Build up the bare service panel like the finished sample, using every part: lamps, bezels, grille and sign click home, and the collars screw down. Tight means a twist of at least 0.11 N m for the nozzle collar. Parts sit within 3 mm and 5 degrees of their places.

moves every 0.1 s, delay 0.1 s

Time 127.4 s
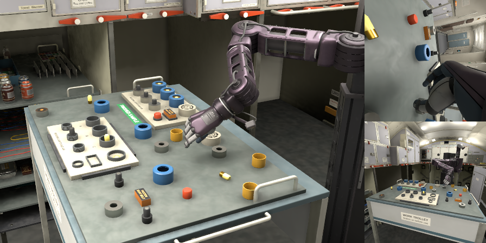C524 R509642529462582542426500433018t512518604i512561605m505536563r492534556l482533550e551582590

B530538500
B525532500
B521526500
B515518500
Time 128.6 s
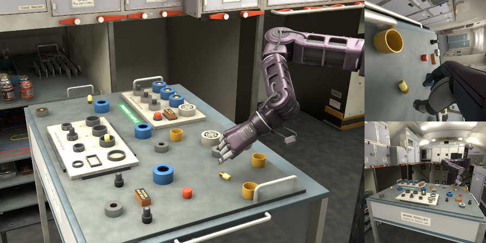C524 R529642508462582542425500433018t512518604i512561605m505536563r492534556l482533550e570582569

R501530495
R501524497
R501513499
R501504500
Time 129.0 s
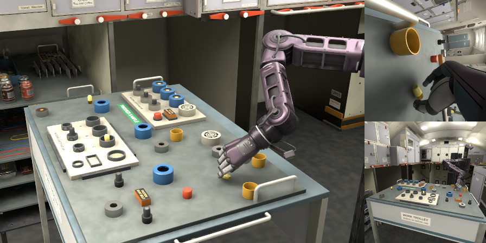C524 R529652507462582542425500434018t512518604i512561605m505536563r492534556l482533550e568583564

hold
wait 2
Rt500505500i500496500
hold
Ri500496500
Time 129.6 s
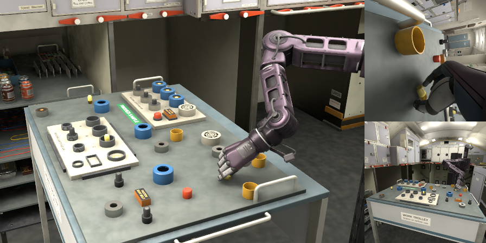C524 R529653507462582542425500433017t512519604i512560605m505536563r492534556l482533550e568583564

Rt500504500i500496500
Ri500496500
Rt500503500i500496500
Rt500503500i500495500
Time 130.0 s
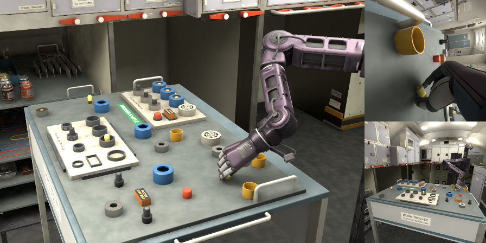C524 R529653507462582542425500433009t512524604i513555605m505536562r492534556l482533550e568583564

Rt500504500i500495500
Ri500495500
Rt500501500i500498500
R501496500t501505499i501494498m500500499r500500499l500500499
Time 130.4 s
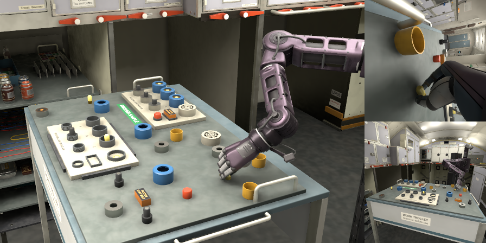C524 R529653507462582542425500433005t512527605i513551606m505536563r492534556l482533550e568583564

R501491500t502510497i502489496m500500497r500500497l501500498
R500486500t502512496i502489496
R501484500499500499500t501514496i502488496m500500497l501500498
R500488500494500494500t501513496m500500497r500500498l501500498
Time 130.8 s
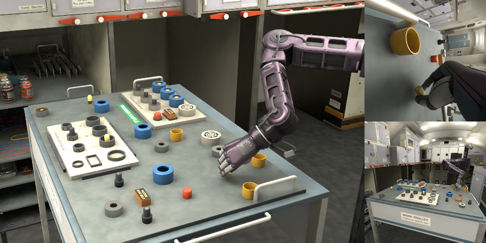C524 R529650507462582542425500433003t513527604i513550605m505537560r492534553l482533549e568583565

R500493500489500490500r500500498
R499496502486500487500m500500497r500500498l500500498
R499497502485500487500e510502521
R499497501484500487500m500500497r500500498l500500498
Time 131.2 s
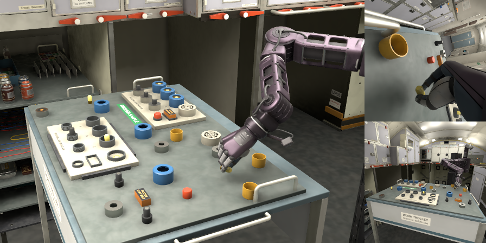C524 R529647507472591532425500433003t513527604i513550605m505537557r492533551l483533546e571582571

R500498501484500486500
R499499501485500486500
R499499501485500486500m500501498r500501498l500501499
R499499501485500487500
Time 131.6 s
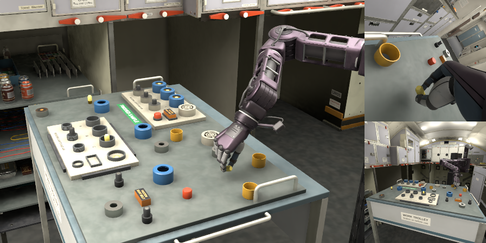C524 R529647507491599511425500433003t513527604i513550605m505537554r492533549l482533545e575582578

R500498502485500487500
R500499502485500487500
R499499501485500487500e504512507
R499499500485500486500r499501499l500501499
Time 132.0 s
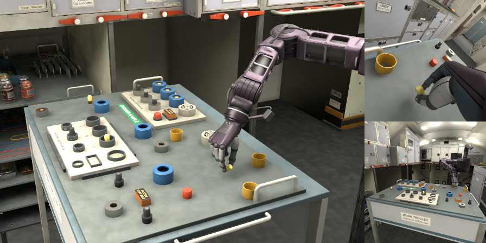C524 R529646507509599490425500433004t513527604i513550605m505538553r492534548l482534544e577582581

R499499500484500486500
R500500501484500486500
R500500501485500486500
R500500500485500486500
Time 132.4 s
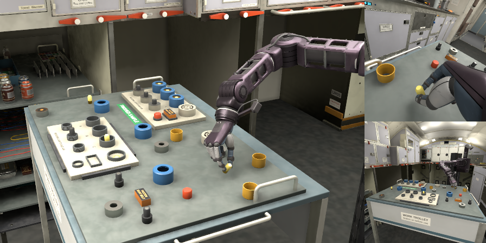C524 R528646507527592470425500434004t513527604i513550605m505538553r491535547l482535543e579590583

R500500500485500487500
R500501501485500487500
R500501501485500487500
R500501500485500486500
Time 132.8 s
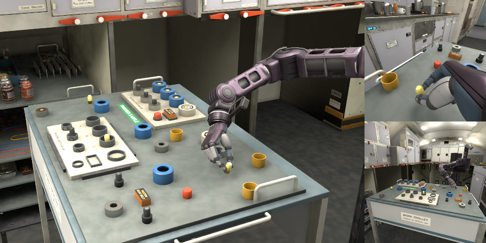C524 R528646507543577452425500433004t513527604i513550605m505538553r491535547l482535543e580601583

R500502500486500487500
R501508500491500492500
R501513500
R501514499
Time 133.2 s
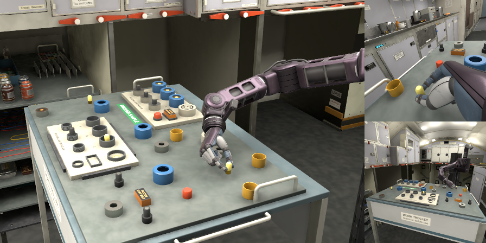C524 R529647507554559440425500433004t513527604i513550605m505538553r491535547l482535543e580610579

R501510499
R501506499
hold
hold
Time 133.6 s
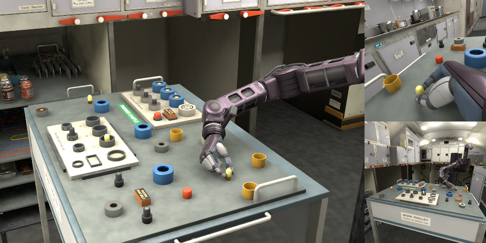C524 R529651507554558439425500433004t513527604i513550605m505538553r491535547l482535543e580612578

R501500499t500509497i501491497r500501500
Rt500503499i500497499
Rt500499500i500501500r500499500
Rt500497500i500503500r500499500
Rt500495500i500505500
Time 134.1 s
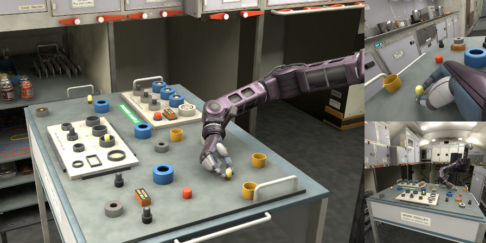C524 R529651507554559439425500433005t513526604i513551606m505538553r491535547l482535543e580612578

Rt500485500i500516500m500499504r500500503l500500502
Rt500489500i500513500m500499503r500499503l500499503
Ri500508500m500499507r500499506l501498505
Rm500500505
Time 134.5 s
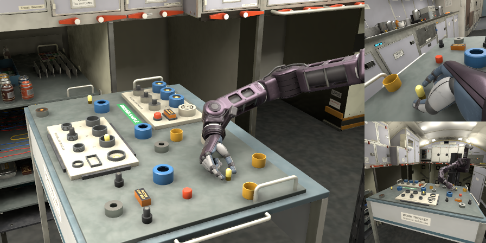C524 R529651507554559440425500433023t513515605i513564606m505537555r491534549l482534545e580612578

Rm500500505l500500502
Rr500500502l500500501
Rm500500502l500500501
hold
Rr500500501l500500501
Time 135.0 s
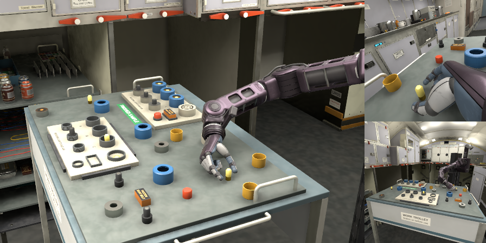C524 R529651507554559440425500433025t513513604i513565606m505536562r492533555l482533549e580612578

R501497499
R501486499
R501474499
R501468499
R501470499
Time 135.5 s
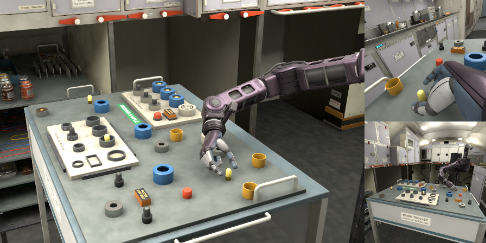C524 R529646507554559440425500434025t513513604i513565606m505537562r492533555l482533550e580610579

R501481499
hold
hold
hold
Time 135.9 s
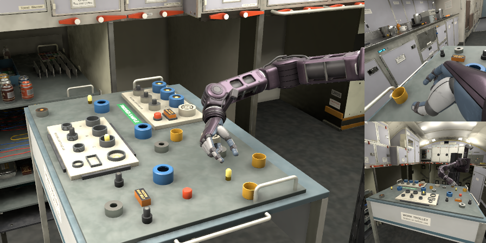C524 R529638507554559440425500433025t513513604i513565606m505537562r492533555l482533550e580606581

Ri500501500m500500501
Rt499495501i501507501m499501510
Rt499486501i503516501m499510528
Rt500480499i505519499m499533539
Rt500482498i503515497m500550530
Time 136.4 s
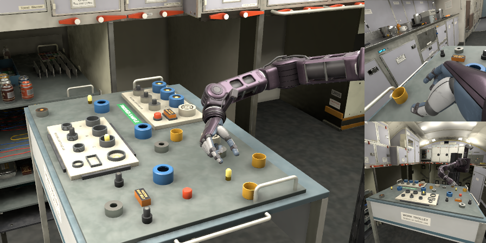C524 R529638507554559440425500433036t512507605i514574607m504537575r492533555l482533550e580606581

Ri504508498m501539514
Rm501524502
hold
hold
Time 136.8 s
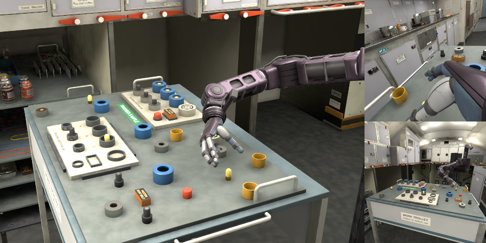C524 R529638507554559440425500433081t512490603i519588605m505586606r492533555l482533550e580606581

hold
R509495496504495504500t500516501i500488501m500488499
R518490492509490509500
R526489489512488512500t500514501i500488500m500489500
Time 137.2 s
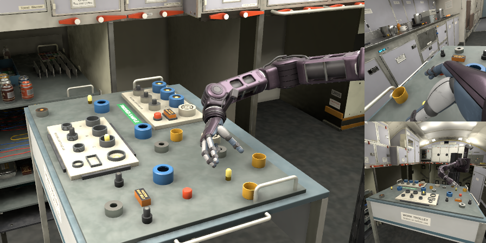C524 R529638507554560441427500432081t512493604i520586605m505587606r492533555l482533550e580605581

R529492488512488513500t500511500i500490500m500488500
R531495488511488513500t500506500i500489500m500488500
R532496488510488514500t500505500i500490500m500488500
R532497488509488514500t500504500i500496500m500495500
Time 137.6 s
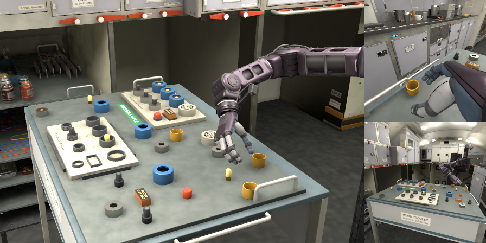C524 R540635503550577461439500421047t512510605i520569606m505570605r492533555l482533550e580597584

R532497488509488514500i500497500m500497500
R533498487509488515500t500503500
R533499487508488515500t501503500i500497500m500497500
R533500487507488515500t501513498i500493499m500493499r500501498l501500499
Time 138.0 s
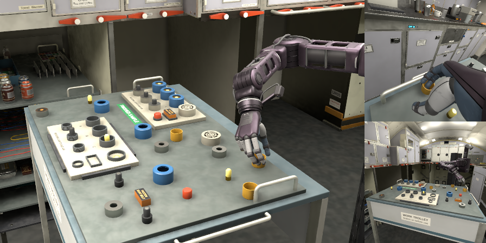C524 R552635499538590480453500412038t512514605i520564606m505564605r492533555l482533550e580590586

R533501488506488515500t500501500i500500499m501500500r500501500l501500500e498490497
R532502488506487516500i500502500m500502500r500500501e495493495
R531503489505488516500r500500501l500500501
R529505490504488516500
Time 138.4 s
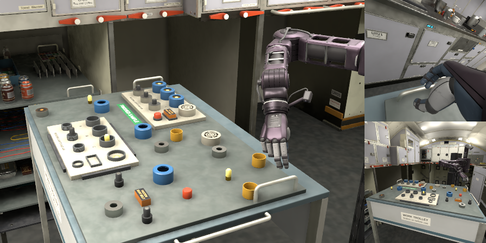C524 R564636495520598493468500405031t513518604i520562605m506562605r492534555l482533549e579585584

R524507492503489515500
R515506494502492510500
R507503497
hold
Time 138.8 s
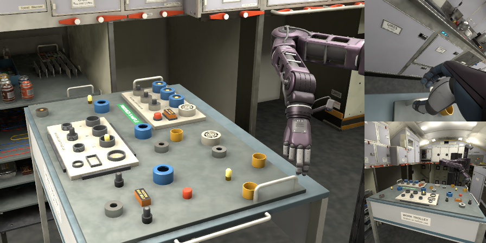C524 R573638492501600499482499402035t512516605i520563605m505563605r492534555l482533550e577583582

hold
hold
B499498500
B495494500
B489487500
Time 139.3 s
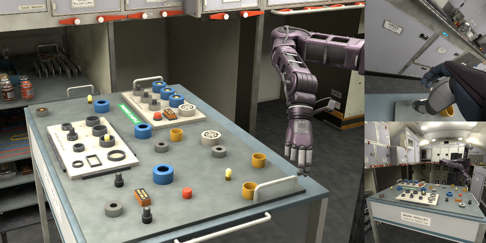C524 R573638492500600499483499401035t512516605i520563605m505563605r492534555l482533550e577583582

B482479500
B477472500
R499500502500500500500 B472466500
B468461500
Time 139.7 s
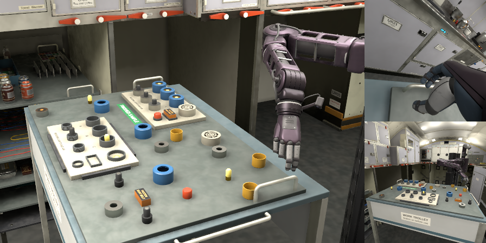C524 R566638500500600499483499401035t512516605i520563605m505563605r492534555l482533550e570583590

R501499500 B464457501
B461453500
B459450500
B457448500
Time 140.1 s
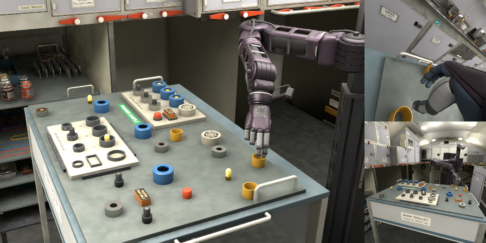C524 R550638518500600500483500401035t512516605i520563605m505563605r492534555l482533550e554583607

B456447501
B456446500
B457448500
B459450500
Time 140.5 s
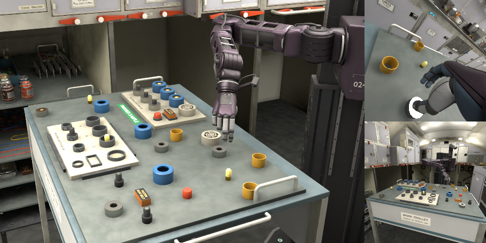C524 R530638541500600499483499401035t512516605i520563605m505563605r492534555l482533550e534583630

B460452501
B464456500
B467460500
B472466500
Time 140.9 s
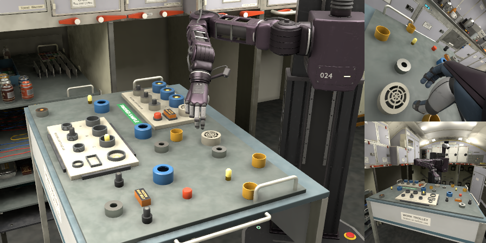C524 R512638561500600499483499401035t512516605i520563605m505563605r492534555l482533550e515583650

B476472500
B482478500
B488485500
B494492500
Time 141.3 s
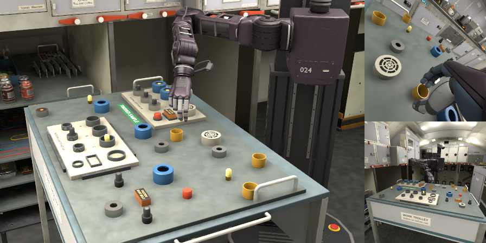C524 R500638574500600499483499401035t512516605i520563605m505563605r492534555l482533550e504583662

hold
hold
hold
hold
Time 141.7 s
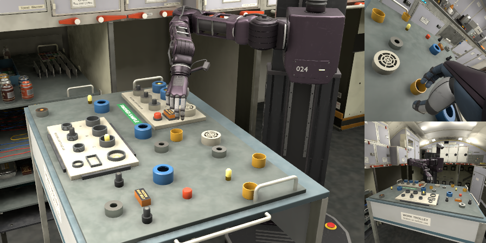C524 R499638575500600499483499401035t512516605i520563605m505563605r492534555l482533550e503583664

hold
R505496489
R511493477
R517493464
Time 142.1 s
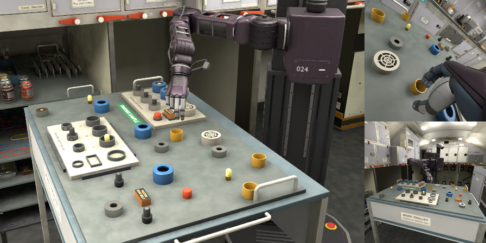C524 R499638574500600499483499401035t512516605i520563605m505563605r492534555l482533550e502583663

R520497456
R522499450
R524501448
R524502448
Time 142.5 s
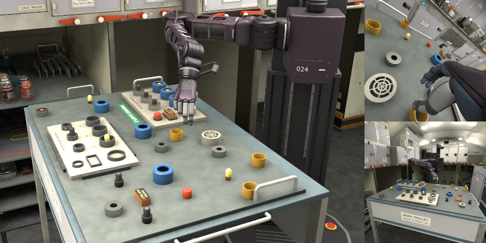C524 R506636558500600500483500401035t512516605i520563605m505563605r492534555l482533550e493585646

R524503448
R524504448
R524505449
R524506448e506503438
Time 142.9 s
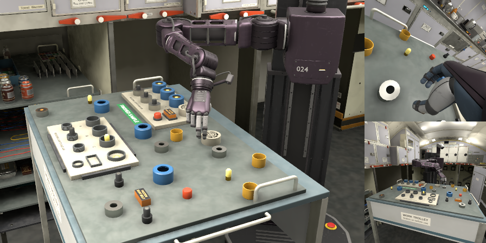C524 R515637537500600500483500401035t512516605i520563605m505563605r492534555l482533550e489586621

R523507450500501501500e510501442
R522507452
R521508456
R517510465
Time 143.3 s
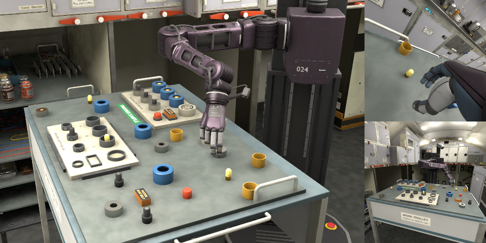C524 R524640517500600500482500402035t512516605i520563605m505563605r492534555l482533550e493587598

R512511475
R507507487
hold
hold
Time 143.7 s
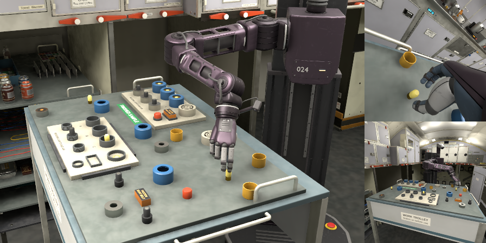C524 R529644506500600500482500402035t512516605i520563605m505563605r492534555l482533550e497589586

hold
hold
hold
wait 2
R502509502t500507500i500495500m500495500
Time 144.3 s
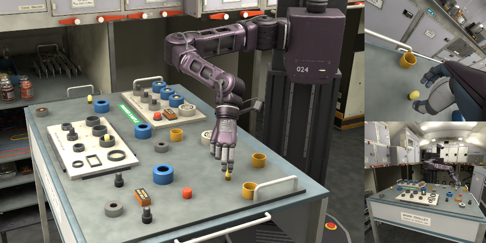C524 R529644506500600500482500402035t512516605i520563605m505563605r492534555l482533550e497590586

R503516502
R503514502t500506500i500495500m500495500
Rt500505500i500495500m500495500
R502501501t500505500i500495500m500495500
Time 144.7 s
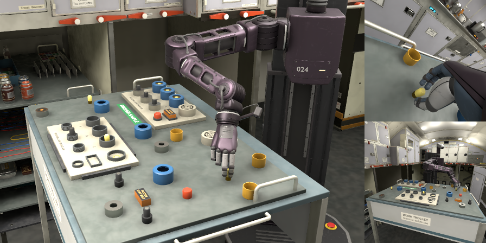C524 R530648506500600500482500402023t512522605i520558605m505558605r492534555l482533550e498592586

Ri500495500m500495500
Rt500505500i500494500m500495500
R501499500t500505500i500494500m500495500
Rt500505500i500494500m500495500
